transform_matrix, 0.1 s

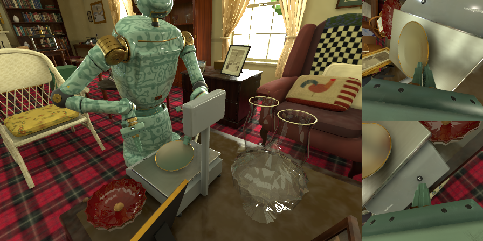R 353 -291 101, 48 -11 -87, -48 -86 -15, 0. L 538 -162 154, 9 -58 -81, -12 80 -59, 5. Camera 997 -656 601, -63 64 -45, 73 68 -5
right matrix: 0.734 -0.482 0.478 0.353 -0.493 -0.862 -0.113 -0.291 0.467 -0.153 -0.871 0.101; gripper: 0.000
left matrix: -0.989 -0.117 0.088 0.538 -0.146 0.799 -0.583 -0.162 -0.002 -0.590 -0.808 0.154; gripper: 0.005

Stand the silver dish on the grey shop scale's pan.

right matrix: 0.734 -0.483 0.478 0.353 -0.494 -0.862 -0.113 -0.291 0.467 -0.153 -0.871 0.102
left matrix: -0.989 -0.117 0.087 0.538 -0.146 0.806 -0.573 -0.162 -0.003 -0.580 -0.815 0.137; gripper: 0.000
